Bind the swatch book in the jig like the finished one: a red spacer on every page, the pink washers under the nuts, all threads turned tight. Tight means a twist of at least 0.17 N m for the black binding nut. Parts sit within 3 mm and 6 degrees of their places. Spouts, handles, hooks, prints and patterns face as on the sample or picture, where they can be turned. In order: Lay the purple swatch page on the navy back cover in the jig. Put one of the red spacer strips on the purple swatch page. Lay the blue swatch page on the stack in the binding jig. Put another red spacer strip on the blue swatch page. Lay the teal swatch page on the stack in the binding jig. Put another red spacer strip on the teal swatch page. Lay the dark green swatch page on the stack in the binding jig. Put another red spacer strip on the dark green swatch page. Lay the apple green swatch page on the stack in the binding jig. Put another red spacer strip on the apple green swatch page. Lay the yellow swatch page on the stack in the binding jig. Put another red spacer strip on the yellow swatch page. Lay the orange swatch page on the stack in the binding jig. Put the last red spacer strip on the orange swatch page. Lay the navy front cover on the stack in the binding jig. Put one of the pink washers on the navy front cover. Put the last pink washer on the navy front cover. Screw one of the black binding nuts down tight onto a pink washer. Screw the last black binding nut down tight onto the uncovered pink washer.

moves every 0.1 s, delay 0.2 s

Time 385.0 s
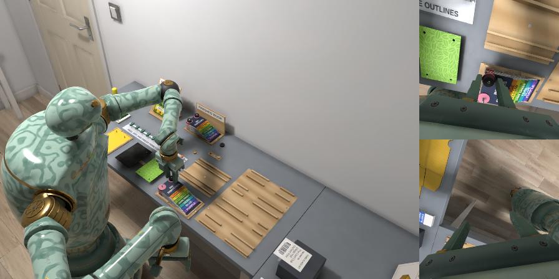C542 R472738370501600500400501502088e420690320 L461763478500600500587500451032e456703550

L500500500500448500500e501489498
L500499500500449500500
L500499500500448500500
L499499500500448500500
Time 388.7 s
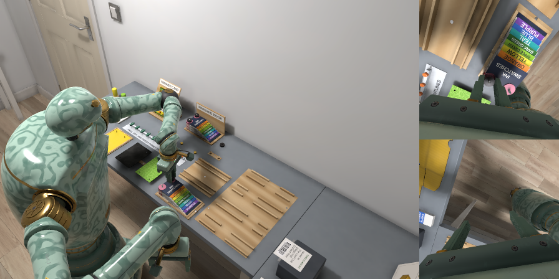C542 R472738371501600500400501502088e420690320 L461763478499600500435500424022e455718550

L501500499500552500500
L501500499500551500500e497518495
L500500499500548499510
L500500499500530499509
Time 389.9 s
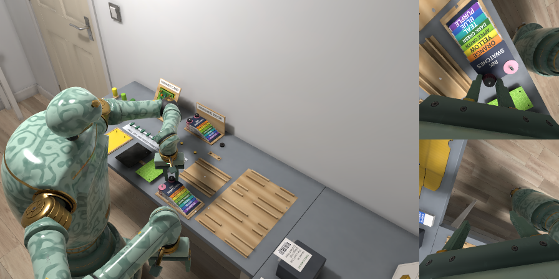C542 R472738370501600500400501502088e420690320 L461763478500600500402500478031e454723548

L499499500499448499500
L499499500500448500500
L499499500500449500500
L500500500499449500500e501488502
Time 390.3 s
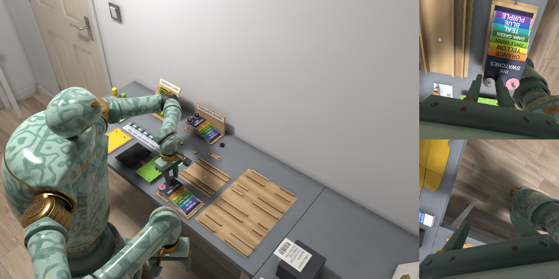C542 R472738371501600500400501502088e420690320 L461763478500600500445500416031e455716550

L500499500499449500500
L499499500500448500500
L499499500500448500500
L499499500500449500500
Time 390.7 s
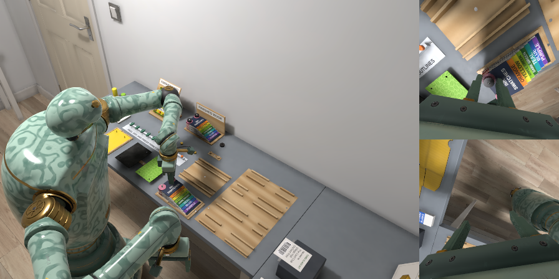C542 R472738371501600500400501502088e420690320 L461763478500600500529500404031e456709550

L500499501500448500500e500488500
L500500500500448500500
L500500500499449499500
L499499500500449499500
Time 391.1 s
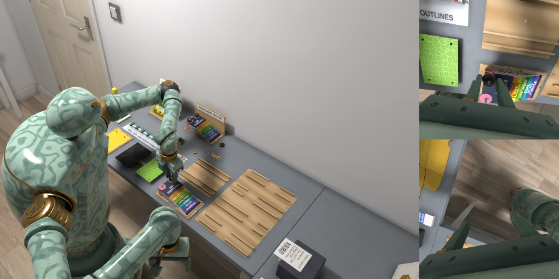C542 R472738370501600500400501502088e420690320 L461763478500600500582500443031e456704550

L499499500500449500500
L500499500499449500500
L500500500499448500500
L499500501500448500500
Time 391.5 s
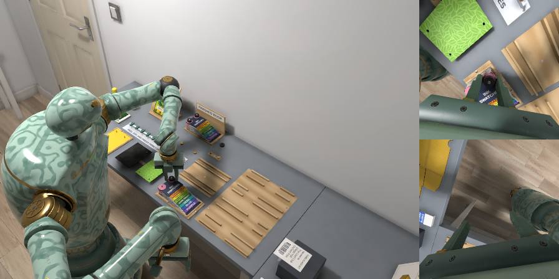C542 R472738370500600500400500502088e420690320 L461763478500600500599500516031e456697550

L499499500500448500500
L499499500499448500500
L500499500499452500500
L500499500500470500500
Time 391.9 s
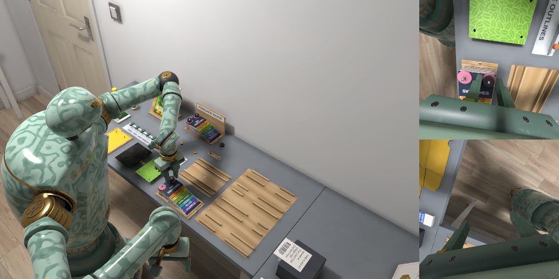C542 R472738370501600500400501502088e420690320 L461763478500600500559500581031e456691548

hold
L499500500500499500500
hold
L499500500500500500482
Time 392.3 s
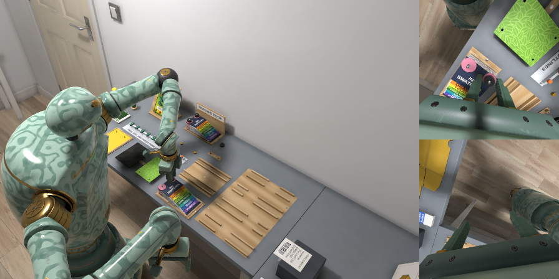C542 R472738370501600500400501502088e420690320 L461763478500600500526500596031e456689548

hold
hold
hold
L500500500500504500500
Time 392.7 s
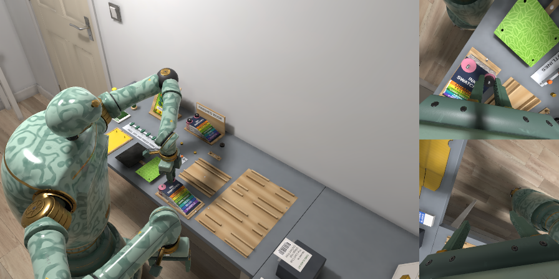C542 R472738371501600500400501502088e420690320 L461763478500600500526500597022e456689548

L500500500500522500500e500509505
L500500500500541500500
L500500500500550500500
L500500500500551500500
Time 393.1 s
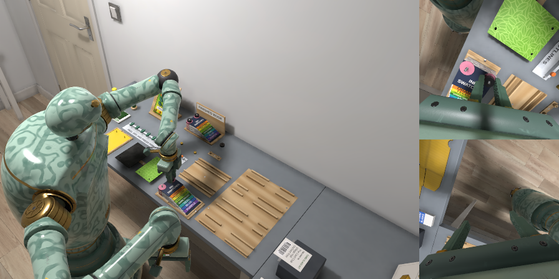C542 R472738371501600500400501502088e420690320 L461763478500600500555500584022e456692549

L500500500500551500500
L500500500501552500500
L499500500501552500500e501516501
L499500500501551500500
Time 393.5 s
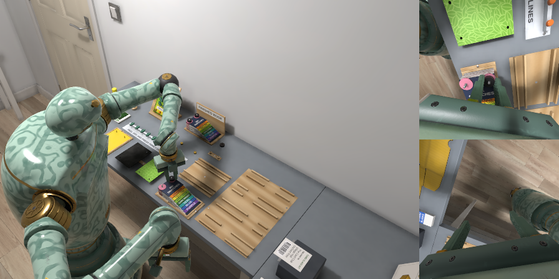C542 R472738371501600500400501502088e420690320 L461763478500600500598500522022e456697550

L500500500500552500500
L500499500500552500500
L500499500501552500500
L500500499500551500500
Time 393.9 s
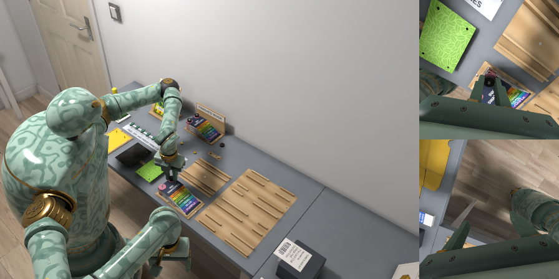C542 R472738371501600500400501502088e420690320 L461763478500600500585500448022e456704550

L500500499500551500500
L500500500500552500500e499517499
L500500500500552500500
L500500500500551500500
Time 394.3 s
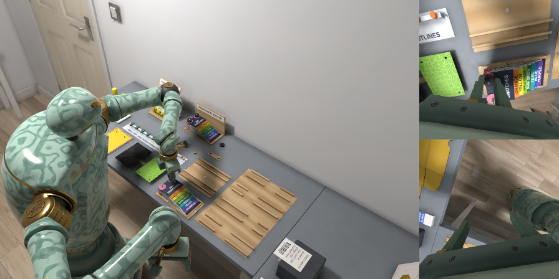C542 R472738371501600500400501502088e420691320 L461763478500600500515500401022e456710550

L500499500501551500500
L500499499501551499500
L500500499500552499500e498518497
L500500500500552500500
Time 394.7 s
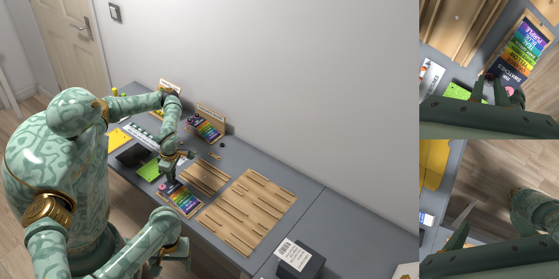C542 R472738371501600500400501502088e420691320 L461763478500600500442500418022e455716550

L500500500501552500500
L500499499501552500500
L500500499500551500500e497518495
L500500499500548500510
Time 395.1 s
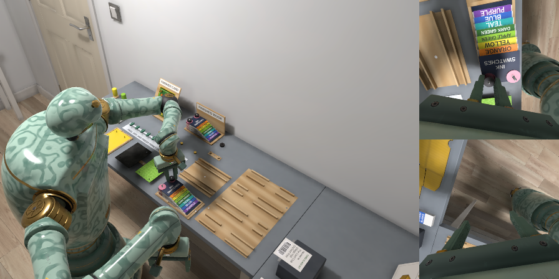C542 R472738371501600500400501502088e420691320 L461763478500600500402500482022e455723549

L500500500500530500500
L499500500500511500500
L499500500500502500500
L499499500500497500500
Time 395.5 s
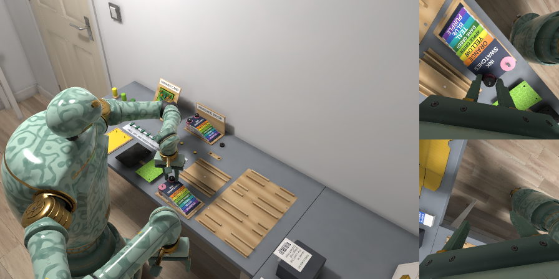C542 R472738370501600500400500502088e420690320 L461763478500600500402500518032e454727548

L499499500500478500500
L500500500500459500500
L500500500500450500500e502487503
L499499500500448500500
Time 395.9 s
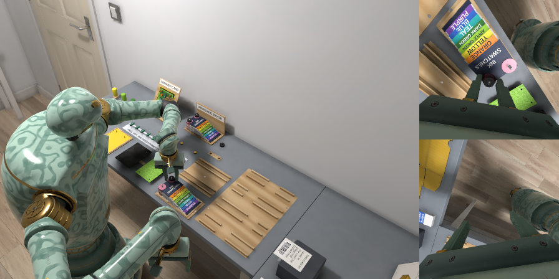C542 R472738370501600500400501502088e420690320 L461763478500600500401500488032e454724548

L499499500500448499500
L500499501499449499500
L500500501499449500500
L499500500499448500500
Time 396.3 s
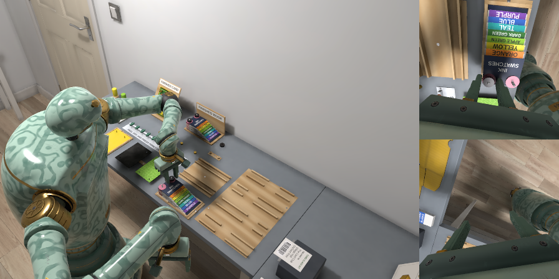C542 R472738370501600500400500502088e420690320 L461763478500600500438500422032e455717550

L499499500500448500500e502487500
L499499500500449500500
L500499500500449500500
L500499500499449500500
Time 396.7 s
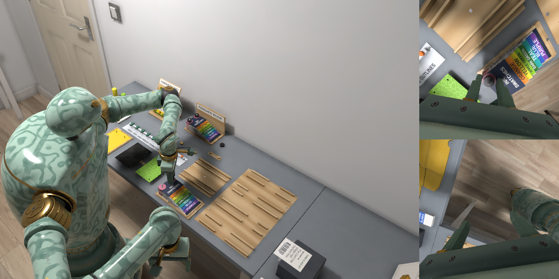C542 R472738370501600500400501502088e420690320 L461763478500600500519500402032e456711550

L499499500499448500500
L499500500500448500500
L500500500500449500500
L500499500500449500500
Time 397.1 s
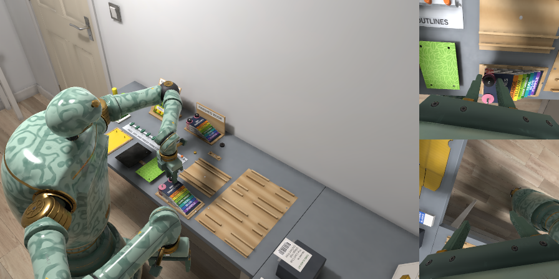C542 R472738371501600500400501502088e420690320 L461763478500600500582500443032e456705550

L499499500499448500500
L499499500499448500500
L499499500500449500500e500490499
L500499500500449500500
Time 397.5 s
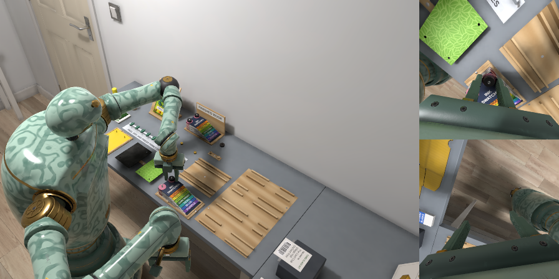C542 R472738370501600500400501502088e420690320 L461763478500600500600500507032e456698550

L499500500500448500500
L499500500499448500500
L499499500499448500500
L500499500500452500500
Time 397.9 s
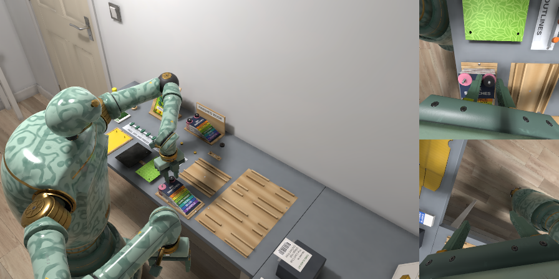C542 R472738370500600500400500502088e420690320 L461763478500600500559500581032e456693549

L500499500500470500500
hold
hold
hold
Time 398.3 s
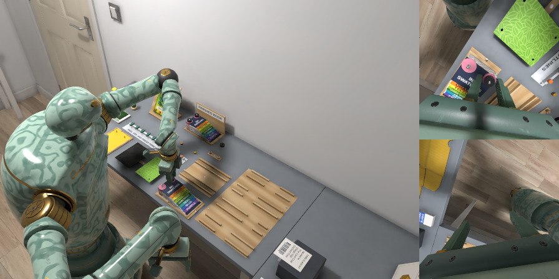C542 R472738371501600500400501502088e420690320 L461763478500600500526500597032e456689548

L499500500500500500481
hold
hold
hold
L500500500500512500500
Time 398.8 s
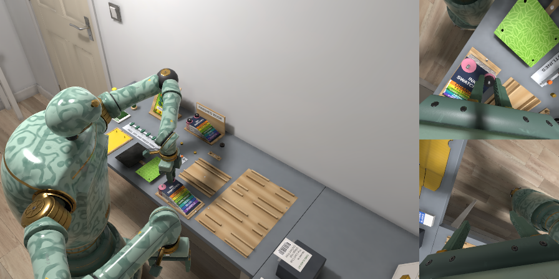C542 R472738370501600500400501502088e420690320 L461763478500600500526500597022e456689548

L500500500500532500500
L500500500500546500500
L500500500500550500500
L500500500501551500500
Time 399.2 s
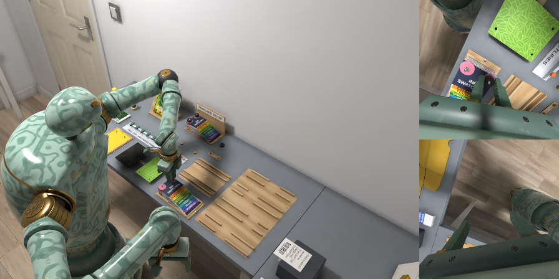C542 R472738371501600500400501502088e420690320 L461763478500600500554500584022e456692549

L499500500501551500500
L499500500500551500500
L500500500500551500500e500517502
L500500500501551500500
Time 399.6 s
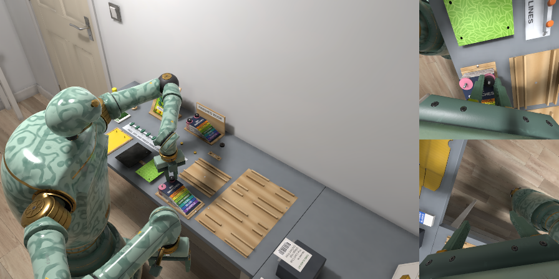C542 R472738370501600500400501502088e420690320 L461763478500600500597500523022e456698550

L500500500501552500500
L499500500500552500500
L499500500500551500500
L500500500501551500500
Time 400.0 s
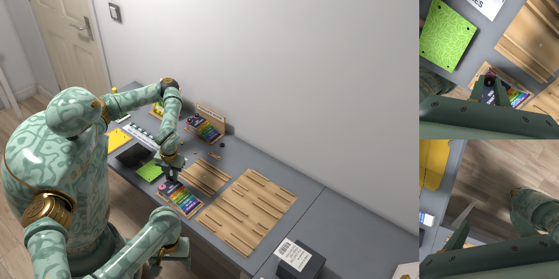C542 R472738371501600500400501502088e420690320 L461763478500600500586500450022e456704551

L500500499501551500500e500517499
L500500499501551500500
L500500500501552500500
L500500500501552500500
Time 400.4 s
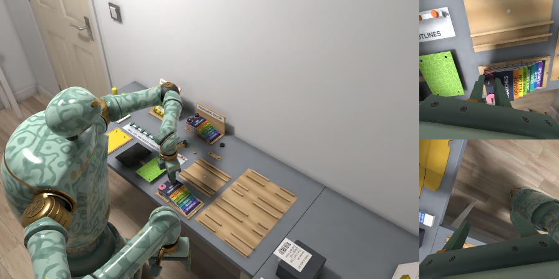C542 R472738371501600500400501502088e420690320 L461763478500600500528500404022e456711550

L500500500500551500500
L500500500500552500500
L500500499501552500500
L500500499501544499500e499515496
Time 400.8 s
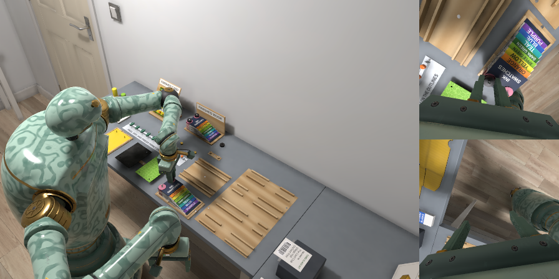C542 R472738370501600500400501502088e420690320 L461763478500600500454499411022e455717550

L500500499500530499500
L500500500500521500500
L500500500500518500500
L500500499500517500500
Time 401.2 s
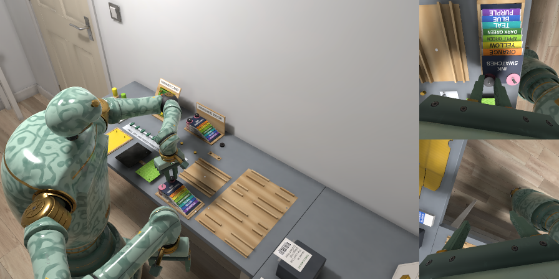C542 R472738371501600500400501502088e420690320 L461763478500600500413500450022e455721549

L500500499500517500500
L500500499500525500500
L500500499500538500500
L500500499500536500500
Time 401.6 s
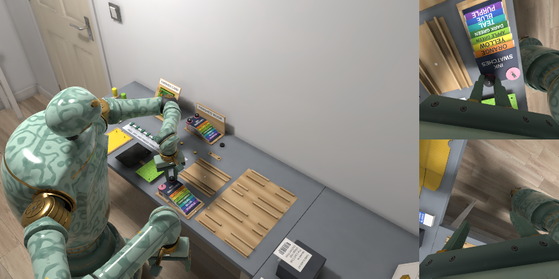C542 R472738371501600500400501502088e420690320 L461763478500600500402500481022e454723549

L500500499500520500500
hold
hold
L500500499500509500500e499506498
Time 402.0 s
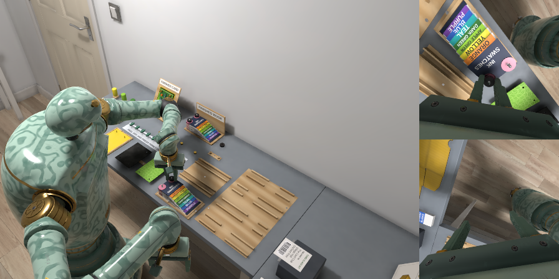C542 R472738371501600500400501502088e420690320 L461763478500600500401500513022e454726548

L500500499500515500500
L500500499500512500500
hold
hold
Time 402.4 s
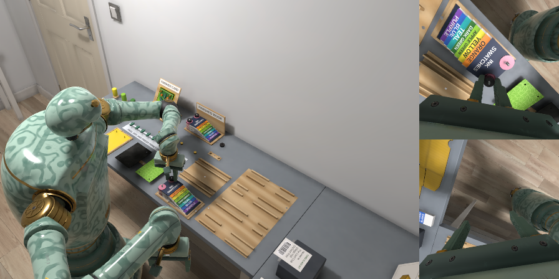C542 R472738371501600500400501502088e420690320 L461763478500600500404500527022e453728547

L500500500500500500500
hold
hold
hold
L500500500500500500500
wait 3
L500500500500500500512
hold
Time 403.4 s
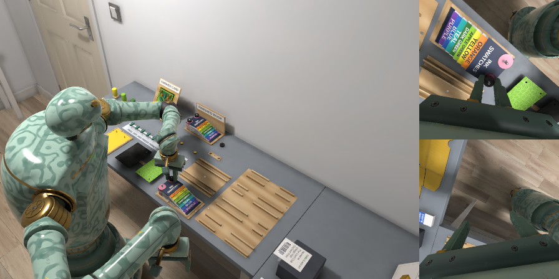C542 R472738370501600500400501502088e420690320 L461763478499600500404500529022e453728548

hold
L499499499
hold
hold
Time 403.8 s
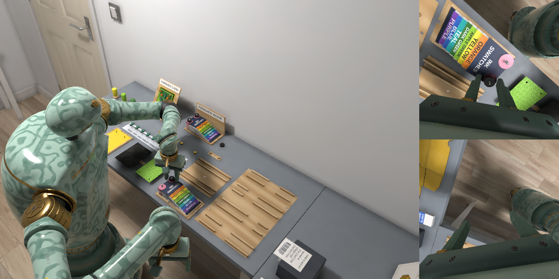C542 R472738370501600500400501502088e420690320 L461763478499600500404500529034e453728547

L499498501500500499500
L500491501
L501484502500497500500
L506485507500485500500
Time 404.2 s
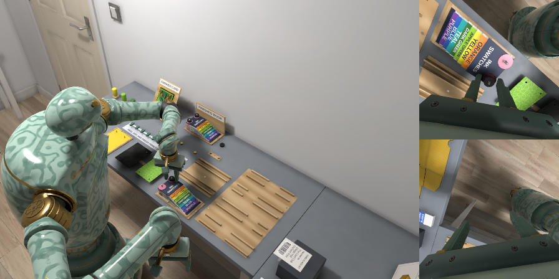C542 R472738371501600500400501502088e420690320 L461762478500600500404500529034e454727548

L511490513500474500500
L513495516500469500500
L514498517500467500500
L514500517500466500500
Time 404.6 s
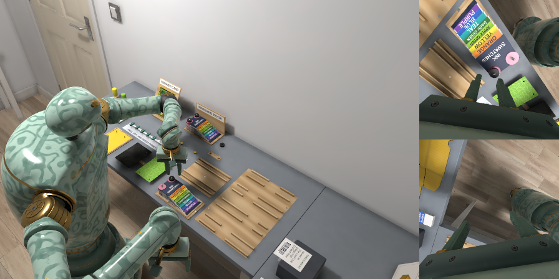C542 R472738371501600500400501502088e420690320 L466757484500600500400500490034e453720552

L515500517499466500500
L514501517499467500500
L514500517500467499500
L514500517501467499500
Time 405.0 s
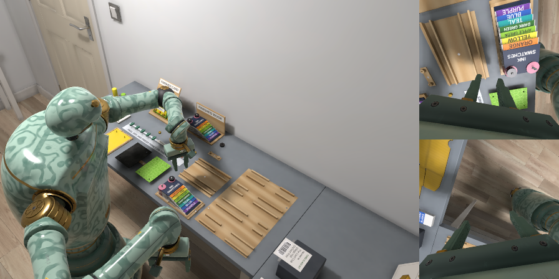C542 R472738371501600500400501502088e420690320 L472758490499600499414499448034e449716558

L514500517500467500500e494497507
L514500517500467500500e494498507
L514501517500467500500e494495508
L514500516500468499500
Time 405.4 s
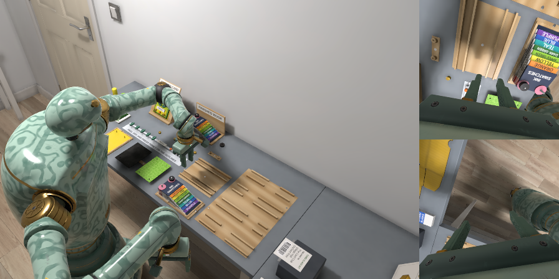C542 R472738371501600500400501502088e420690320 L479758498500600500455500411034e447714562

L514500516500467499500
L514500517500467500500
L514500517500467500500
L514501517500467500500
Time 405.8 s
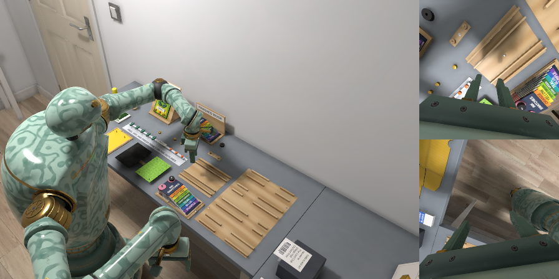C542 R472738371501600500400501502088e420690320 L485758505500600500504500400034e444711565

L514500517500467499503
L514500517500468499500
L514500516500467500500
L515500517500467500500
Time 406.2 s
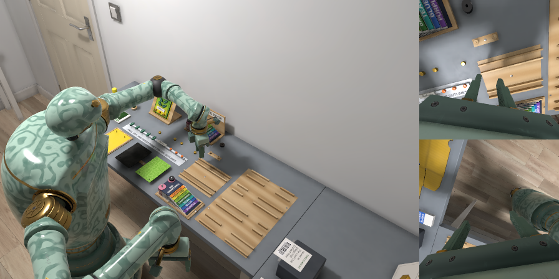C542 R472738371501600500400501502088e420690320 L491759513500600500551500414037e443709566

L514500517500467499500
L514500517500467499500
L514500517500467500500
L514501516500467500500
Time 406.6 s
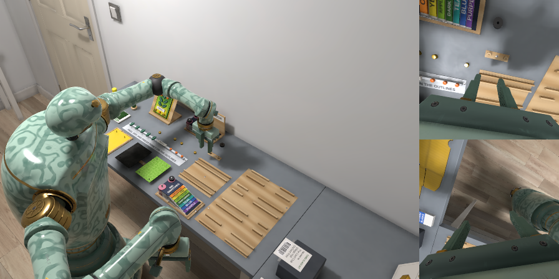C542 R472738371501600500400501502088e420690320 L497759519500600500583500444037e442707567

L514500516500467500500
L514500517501468500500
L514500517501467499500
L514500516500467499500
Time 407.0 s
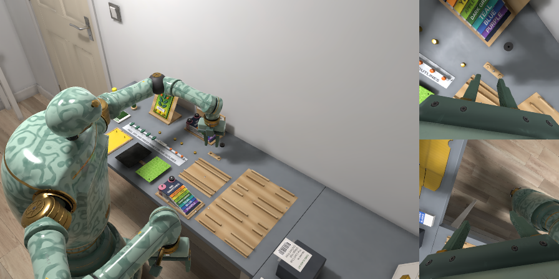C542 R472738371501600500400501502088e420690320 L504759526499600500600501490037e443706566

L514500517500467499500
L514500517500467500500
L514501517500467500500
L514505516500468499500
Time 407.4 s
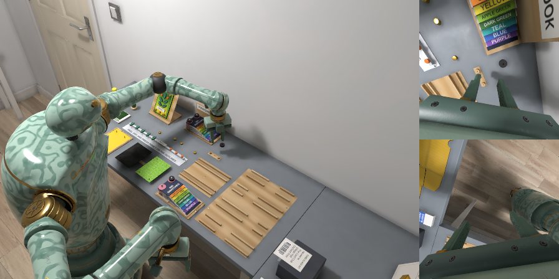C542 R472738371501600500400501502088e420690320 L510760534500600500592500539037e444704565

L513510515500470499500
L508516510500479500500
L504517505501490500500
L501511502501497499500
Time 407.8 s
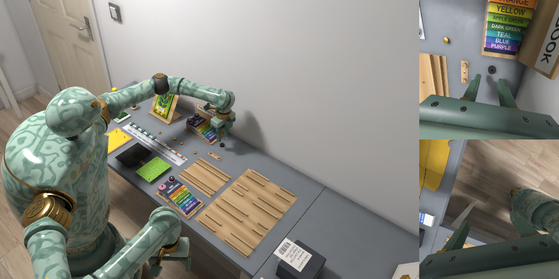C542 R472738371501600500400501502088e420690320 L515765540499600500567501574037e447706563

hold
hold
hold
hold
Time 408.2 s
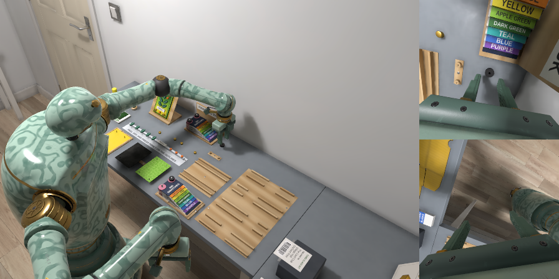C542 R472738370501600500400501502088e420690320 L516767540500600500566500575037e447707563

hold
L499504501
L498510501
L498515502
L498517502
L498514501
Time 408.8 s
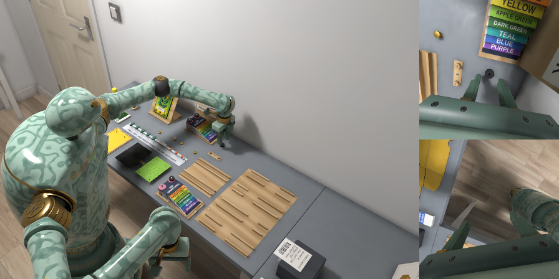C542 R472738371501600500400501502088e420690320 L515770540500600500566500575037e446709563

L499509500
L499505500
hold
hold
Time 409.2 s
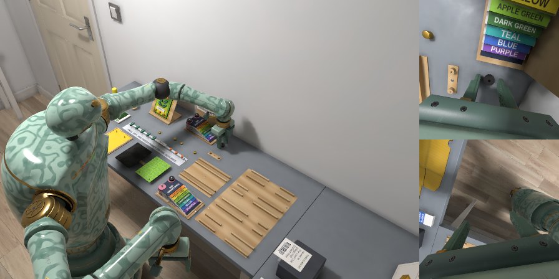C542 R472738371501600500400501502088e420690320 L515776541500600500566500575037e446711563

L500500500500500500478
hold
hold
hold
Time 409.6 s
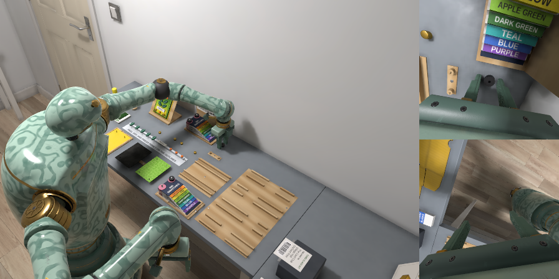C542 R472738370501600500400501502088e420690320 L515776541500600500566500575022e446711563

L499500500500500500492
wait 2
L500491500e499493501
L500481500e500488501
L499466500
L496457497
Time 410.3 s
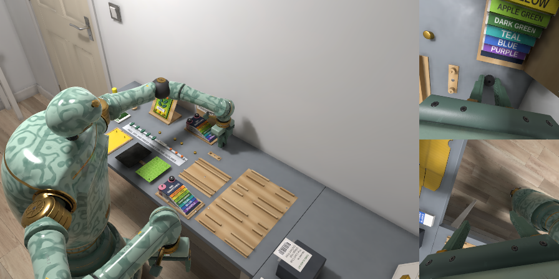C542 R472738371501600500400501502088e420690320 L515770541500600500566500575022e446708563

L487461484
L476474471
L469488463
L466497459
